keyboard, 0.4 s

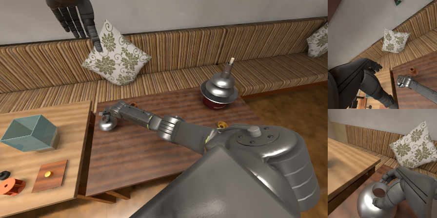R -347 625 441, -48 85 -22, -41 0 91, 39, tips 13 13 104, 20 64 105, 5 65 105, -8 34 48, -18 34 43. L -168 126 315, 0 100 0, 58 0 -81, 81, tips 13 10 103, 18 -89 104, 3 -90 105, -11 -90 102, -24 -88 86. Camera 728, 0 77 64, 100 0 0

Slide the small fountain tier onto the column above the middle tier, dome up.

R> d11 r16 w6 e1 x15 ring -1 1 -1 little 0 1 0
